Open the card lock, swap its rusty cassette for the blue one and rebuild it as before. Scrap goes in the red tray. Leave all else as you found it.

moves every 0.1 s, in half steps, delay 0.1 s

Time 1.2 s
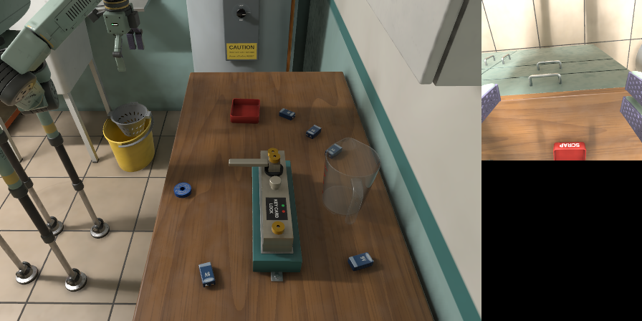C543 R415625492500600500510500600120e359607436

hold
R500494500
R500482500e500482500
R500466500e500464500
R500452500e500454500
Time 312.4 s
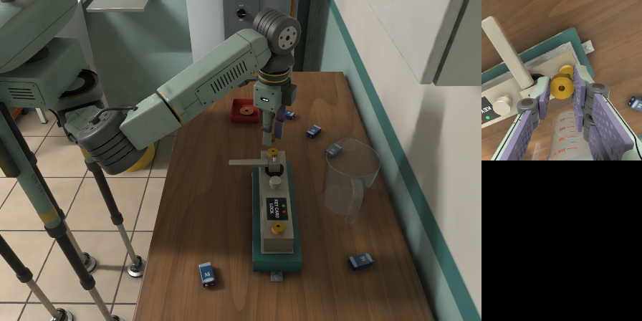C543 R512631412500600501538499592023e437605377

R511514461498464501500
R504526484497480499500
R501520496
R500508500500498500500
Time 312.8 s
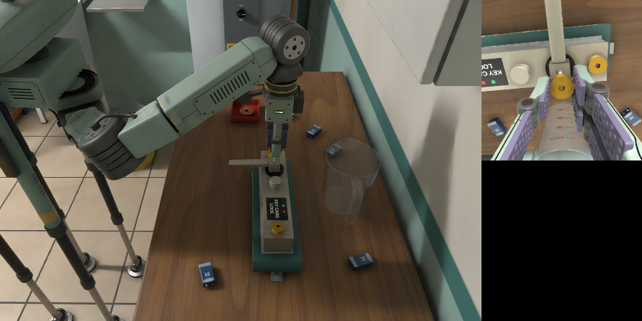C543 R515632402500600500510500600023e437608375

hold
hold
hold
R500504500
R500508500
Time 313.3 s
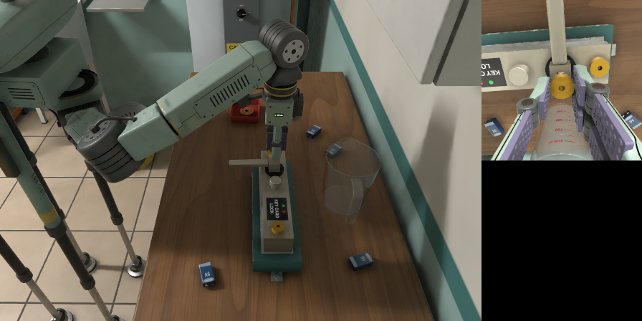C543 R515633402500600500509500600023e437609375

R500510500
R500510500
R500510500e495498497
R500512500e493494498
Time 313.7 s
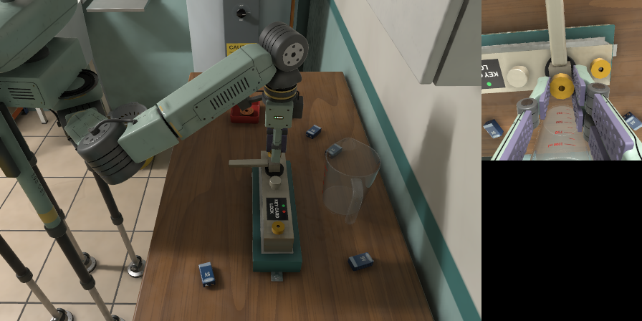C543 R515634402500600500509500600023e437609374

R500500500e502504499
hold
hold
hold
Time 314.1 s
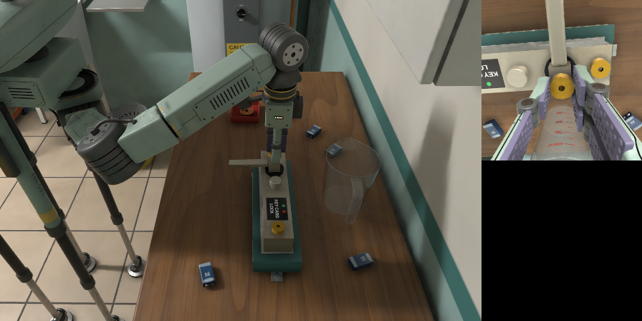C543 R515634403500600500509500600023e437609374

hold
hold
R501502502
R501504502
R501506502
hold
hold
R500508500
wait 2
R501506502
R499506503
hold
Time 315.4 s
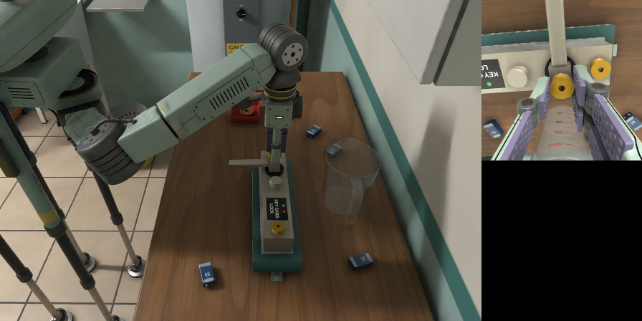C543 R515634403500600500509500600023e437609374

R503508503
hold
R504506499
R504506499
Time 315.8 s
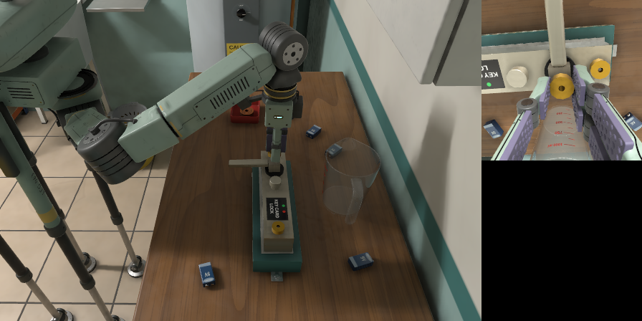C543 R515634403500600500509500600023e437609374

R504506499
R503508497
R503508495
R501508496
R499508496
R496508495
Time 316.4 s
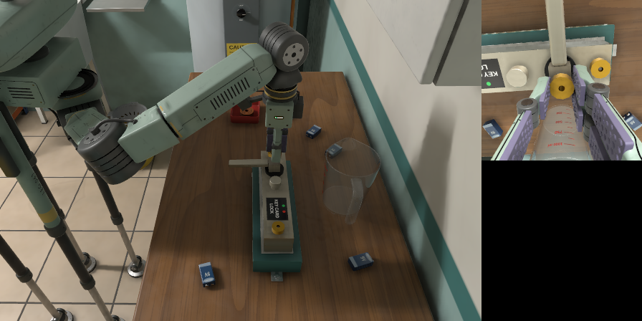C543 R515634403500600500509500600023e437610374

hold
R496506499
R500504500
R501502497
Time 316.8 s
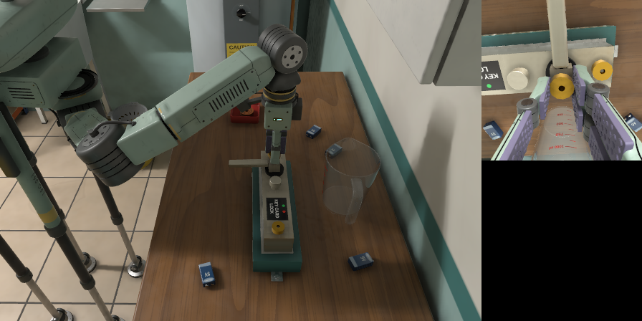C543 R514635402500600500509500600023e436610374

R501504497
R501506497
R499506498
R500506500
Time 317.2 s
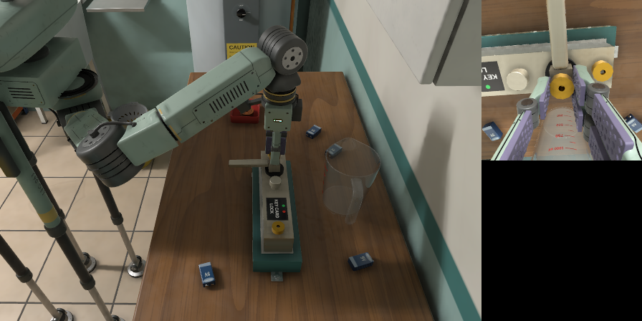C543 R514636402500600500509500600023e436610373

R500508500500500500500
hold
hold
R500508500503500501500
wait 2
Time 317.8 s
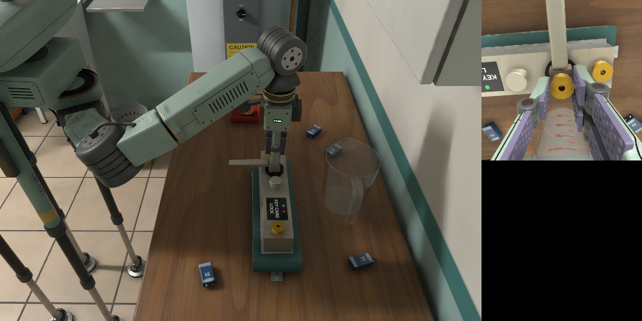C543 R514636402500600501509499600023e436611373

R502508499500500500500
R500500500
hold
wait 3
R500500500500516500500e492484502
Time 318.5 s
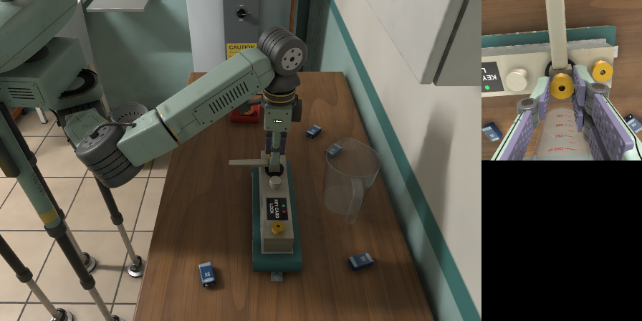C543 R514636402500600501509499600023e436611373

R500500500498536501500e483466505
R500500500498568501500
R500500500500596500500
R500500500498608501500
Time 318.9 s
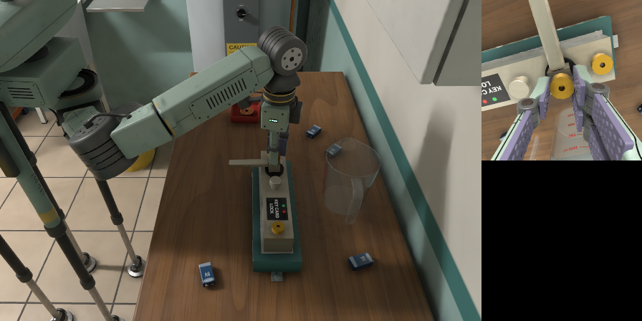C543 R514636402500600501536500593023e434606374

R500500500498612501500
R500500500500614500500
R500500500500612500500
R500500500500614500500
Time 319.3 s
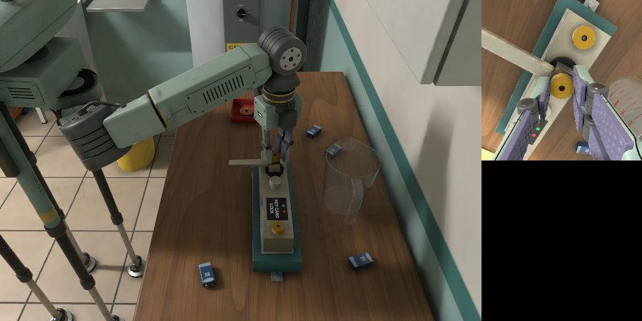C543 R514636402500600500592500539023e432601375

R500500500500612500500e495490504
R500500500500612500500e505510496
R502500499500612500500
R502500499500616500500e500500500
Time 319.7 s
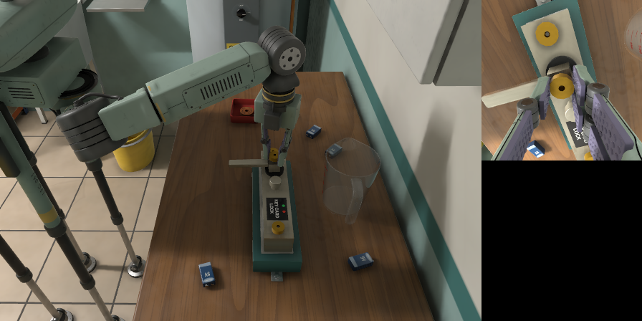C543 R514636402500600500591500458023e431598376

R502500499500616500500e502502499
R502500499500612500500e502506499
R502500499500614500500e500502500
R502500499500612500500e499496503
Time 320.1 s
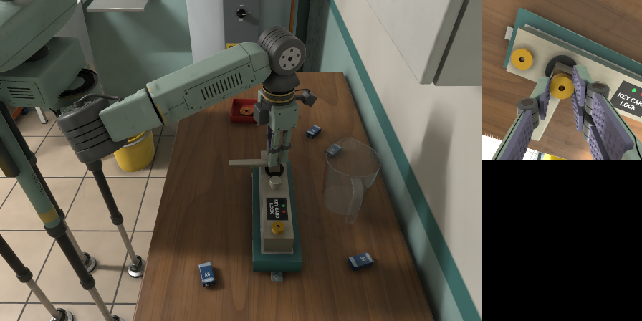C543 R514636402500600500529500404023e431598376

R502500499500614500500e500500500
R501500497500612500500e500500500
R501500497500614500500e501504497
R501500497500614500500
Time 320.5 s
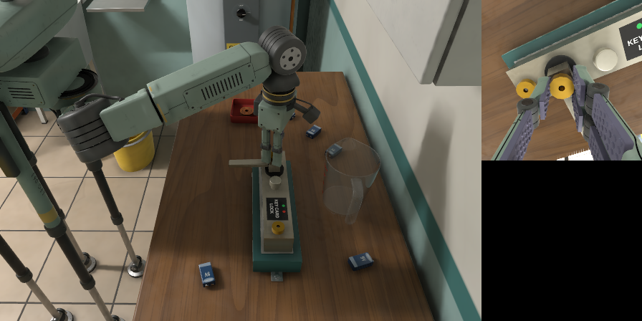C543 R514636402500600500449500414023e431598376

R501500497500614500500e502502499
R501500497500614500500e500502500
R501500497500616500500e503508497
R501500497500612500500
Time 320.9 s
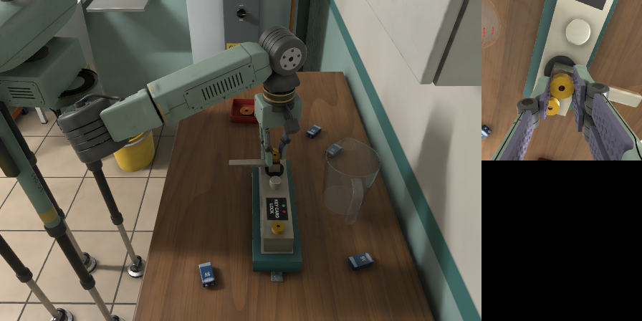C543 R514636402500600500402500481023e431598376

R501500497500612500500e494486506
R501500497500602500500
R499500498500590500500e493488504
R499500498498554501500
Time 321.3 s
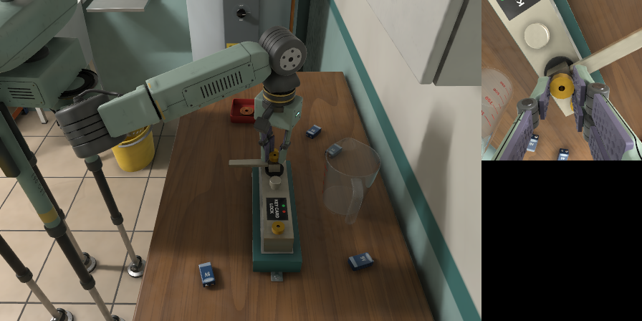C543 R514636402500600500418500557023e430596377

R499500498500520500500
R499500498500504500500
hold
R499500498500498500510
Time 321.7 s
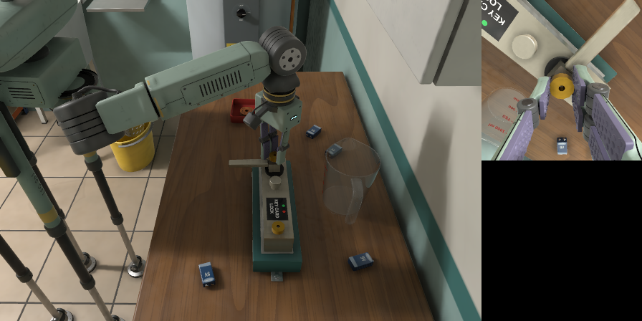C543 R514636402500600500434500575023e430595378

R499500498500486500500
R499500498498468501500
R500500500498434501500
R501500502500406500500
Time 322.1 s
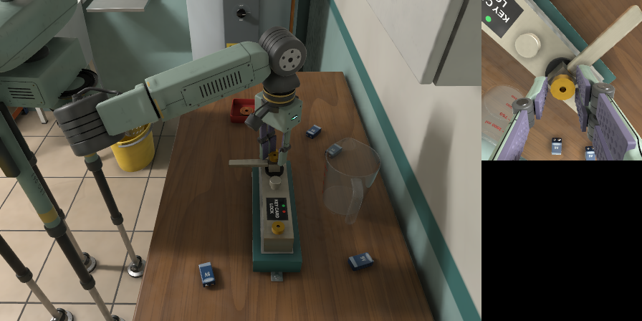C543 R514636402500600500426500568033e430596377

R500500500500390500500e515536487
R500500500500388500500
R500502500500388500500
R500500500500386500500
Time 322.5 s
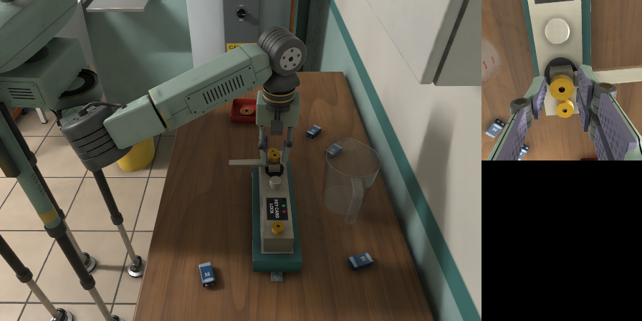C543 R514636402500600500400500500033e432602375

R500500500500390500500
R500500500500390500500
R500500500500388500500e506510498
R500500500498388501500e500498500
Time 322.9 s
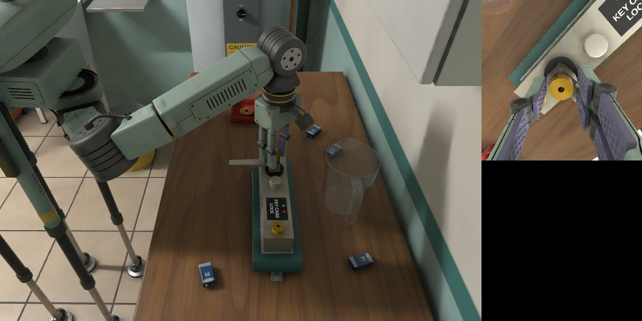C543 R514636402500600500433500425033e435607374

R500500500500386500500
R500500500500390500500e498496501
R500502500500390500500
R500500500500386500500e502506499
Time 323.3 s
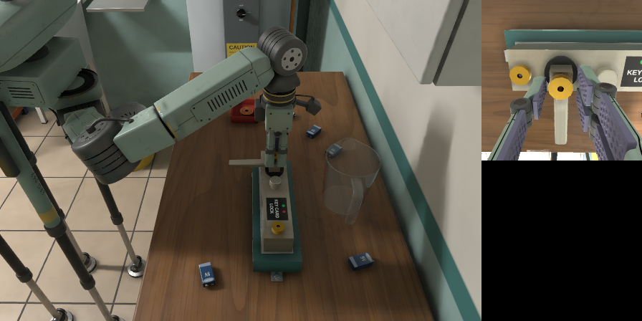C543 R514636402500600500509500400033e435608374

R500500500500386500500e498496501
R500500500500386500500
R498498501500388500500e500502500
R501500502500388500500e496494501
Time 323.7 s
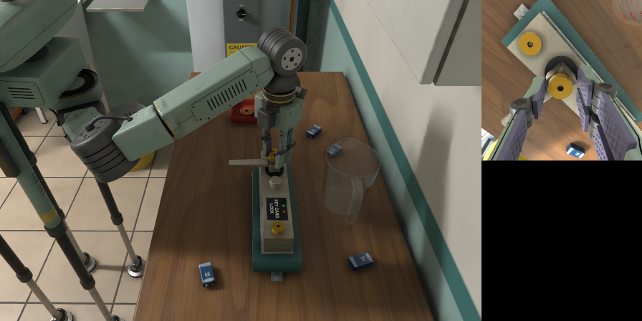C543 R514636402500600500580500440033e435608374

R502500499500386500500
R500500500500388500500e504506499
R500502500500388500500e498496501
R500500500500388500500
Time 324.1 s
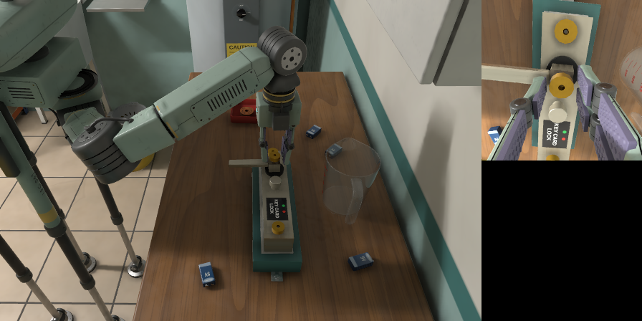C543 R514636402500600500598500518033e435608374

R500498500500386500500e498496501
R500500500500392500500e496492501
R500500500500410500500
R500500500500434500488
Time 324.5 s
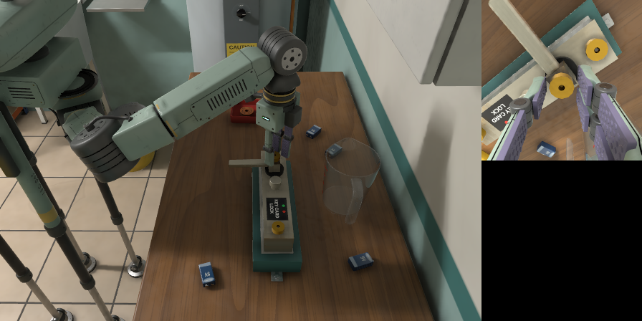C543 R514636402500600500554500584033e435607374

R500502500500472500500
R500500500500510500500
R500500500500556500500
R500500500500594500500
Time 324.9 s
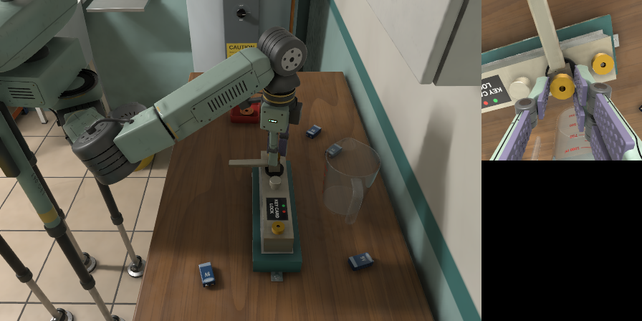C543 R514636402500600500532500595024e435608373

R500500500500610500500
R500500500500612500496
R502500499500614500500e486468509
R502500499500612500500
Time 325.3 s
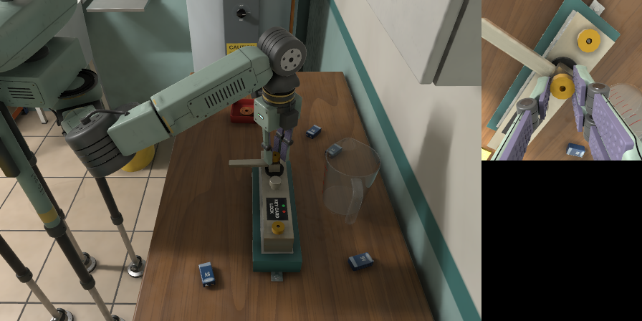C543 R514636402500600500588500547024e433604374

R502500499500614500500
R502500499500612500500e497490505
R502500499500612500500
R502500499500616500500e500500500
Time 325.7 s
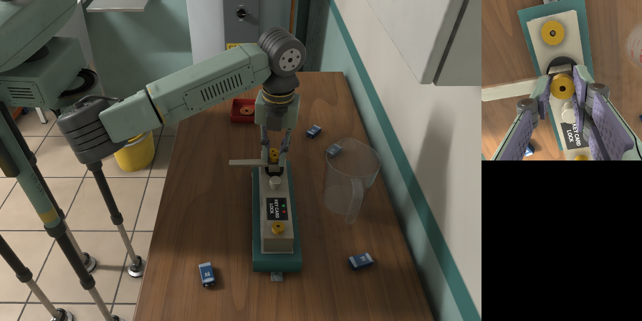C543 R514636402500600500595500468023e431599376

R502500499498614501500e502502499
R504500499498612501500e501496504
R503500497500614500500e501500502
R501500497499614498500e499502498
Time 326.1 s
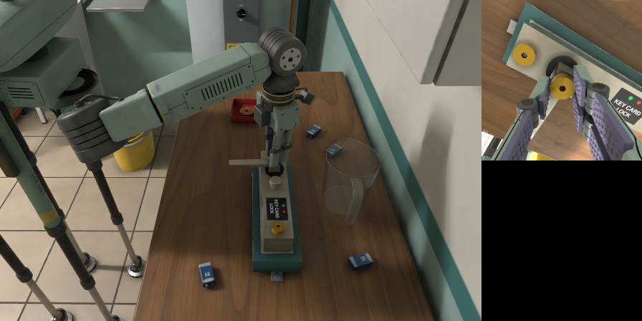C543 R514636402499600500539500408023e431598376

R501500497499614498500e501506496
R501500497500614500500
R501500497500614500500e503500501
R501500497500616500500e500500500
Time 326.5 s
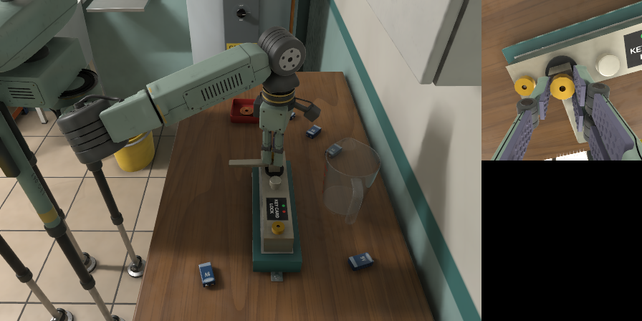C543 R514636403500600500459500409023e431598376

R501500497500614500500e503506497
R501500497498612501500e501498502
R499500498498614501500e500500500
R499500498500612500500e500500500
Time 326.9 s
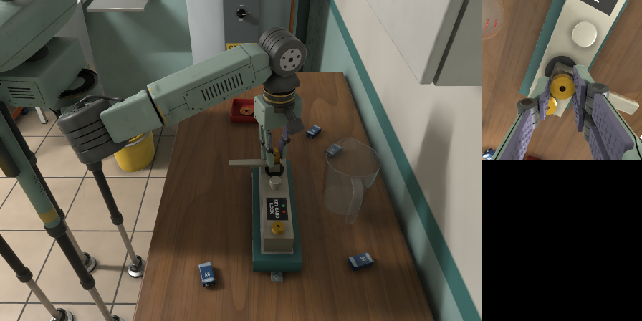C543 R514636402500600500405500470023e431598376

R499500498500612500500e499496503
R499500498500610500500e500500500
R499500498500594500500
R499500498500568500500
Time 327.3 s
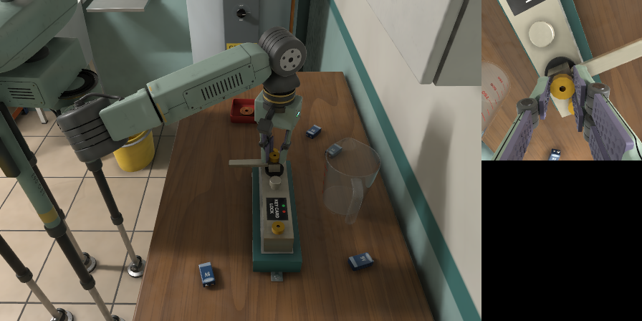C543 R514636402500600500414500550023e431598376

R499500498500540500500
hold
hold
hold
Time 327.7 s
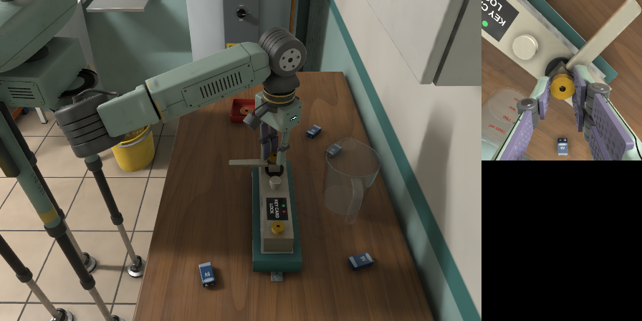C543 R514636402500600500434500575023e430596377

R500500500500486500510
R500500500500468500500
R500500500500434500500e510524491
R500500500500404500500
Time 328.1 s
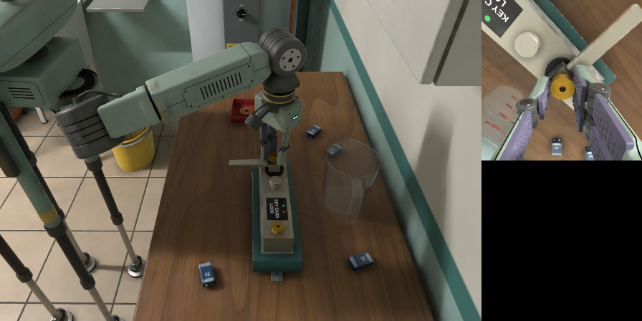C543 R514636402500600500427500568027e430597377

R500500500500392500500
R500498500500388500500
R500500500500388500500
R501500502498388501500
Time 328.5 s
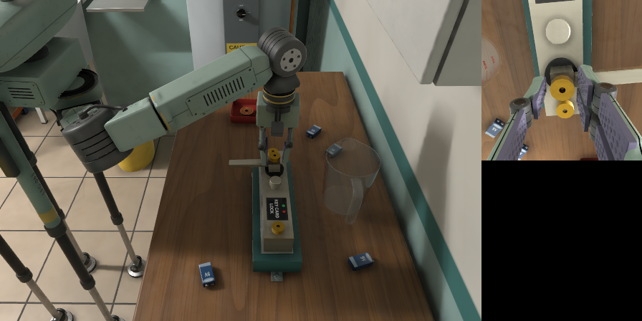C543 R514636402500600500400500499034e433603375

R501500502500388500500
R500500500500388500500e503512497
R499502498500388500500e499502498
R500500500500388500500
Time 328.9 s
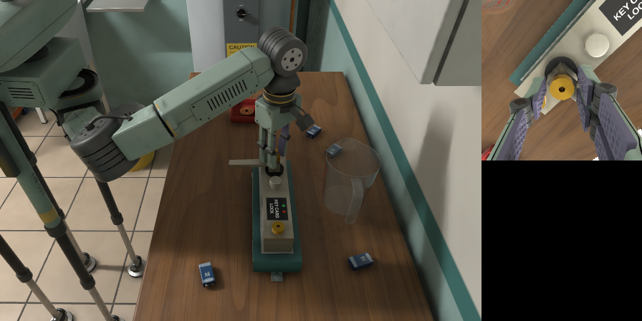C543 R514636402500600500433500426034e435607374

R500500500500388500500e500502500
R500500500500388500500e496496501
R498500501499386498500
R500500500499388498500e497496499
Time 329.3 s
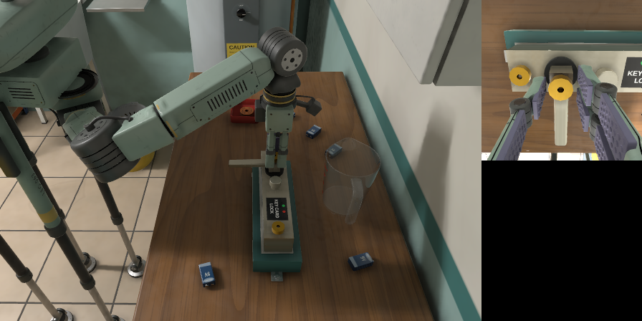C543 R514636402500600500510500400034e435607374

R500500500500386500500
R500498500500388500500
R500502500500388500500e498498501
R500502500500390500500
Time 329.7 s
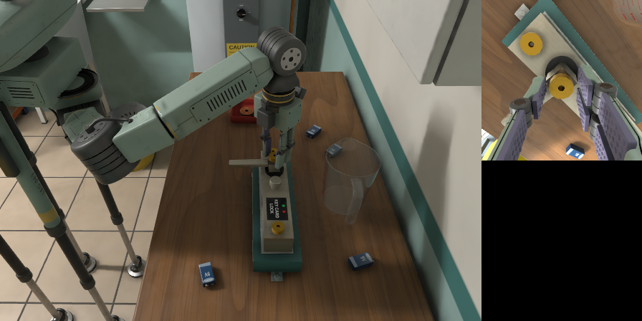C543 R514636402500600500580500441034e435609373

R500498500500390500500e501498502
R500500500500390500500e499492503
R500500500500386500500
R500500500500386500500e504506499
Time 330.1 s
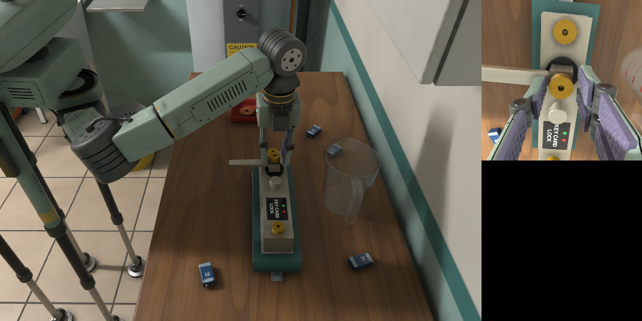C543 R514636402500600500599500517034e435607374

R500500500500390500500e498496501
R500500500499390498500
R500500500499410498500
R500500500500436500487
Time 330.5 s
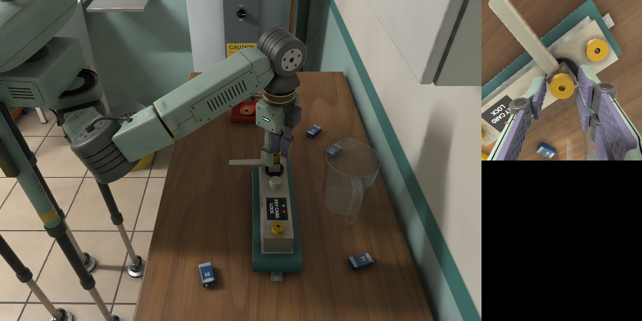C543 R514636402500600500554499584034e435608373

R500500500498472501500
R500500500498508501500
R500500500500556500500
R500500500500594500500e489476504
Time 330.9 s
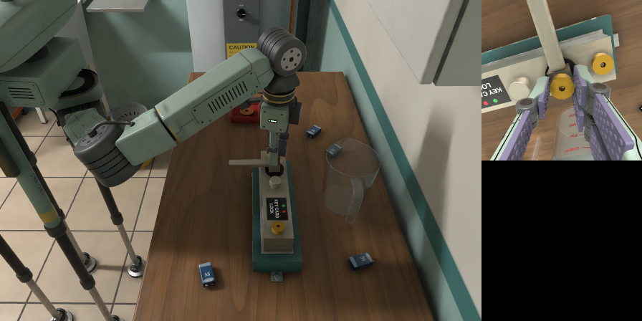C543 R514636402500600500532500595024e436610373

R502500499500612500500
R502500499500612500496
R501500497500614500500
R501500497500614500500
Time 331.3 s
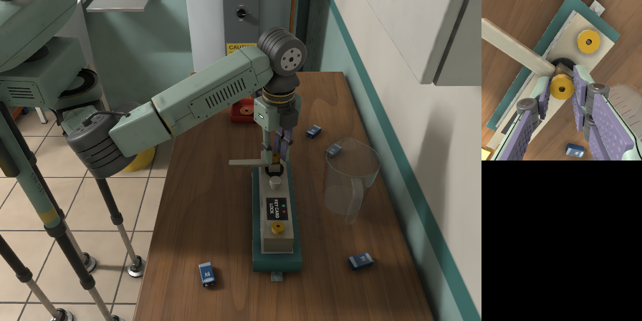C543 R514636402500600500588500548024e433605374

R501500497500614500500
R501500497500614500500
R501500497500614500500e494484506
R501500497498614501500e495490506
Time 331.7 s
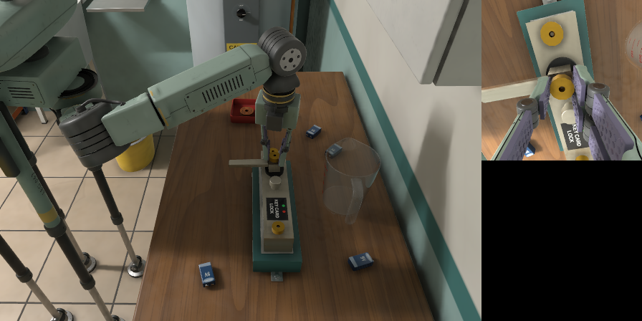C543 R514636402500600501594500467023e431599376

R501500497498614501500e500502500
R501500497500614500500
R501500497500616500500e500500500
R499500498500614500500e502502499
